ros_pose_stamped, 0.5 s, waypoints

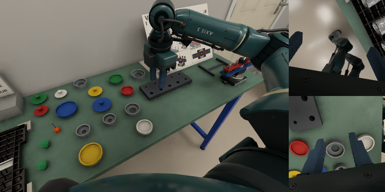R 413 -273 142, -1 0 -100, -100 -1 1, 40. L 252 479 217, 1 1 -100, 70 -71 0, 110. Base. Head -30 45. Camera 100 -41 455, 61 -35 -71, -50 -87 0
right_pose: {position: {x: 0.4126, y: -0.2735, z: 0.1421}, orientation: {x: 0.711, y: -0.703, z: -0.001, w: 0.003}}
right_gripper: {position: 0.0403}
left_pose: {position: {x: 0.2520, y: 0.4789, z: 0.2171}, orientation: {x: -0.925, y: -0.379, z: -0.005, w: 0.001}}
left_gripper: {position: 0.1100}
base: {forward: 0.0000, left: 0.0000, turn_left: 0.000}
head: {pan: -0.524, tilt: 0.787}

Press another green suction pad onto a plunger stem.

right_pose: {position: {x: 0.4300, y: -0.0825, z: 0.1123}, orientation: {x: 0.711, y: -0.703, z: -0.001, w: 0.001}}
left_pose: {position: {x: 0.2520, y: 0.4788, z: 0.2170}, orientation: {x: -0.925, y: -0.379, z: -0.005, w: 0.001}}
base: {forward: 0.0000, left: -0.0001, turn_left: 0.000}
head: {pan: -0.521, tilt: 0.787}
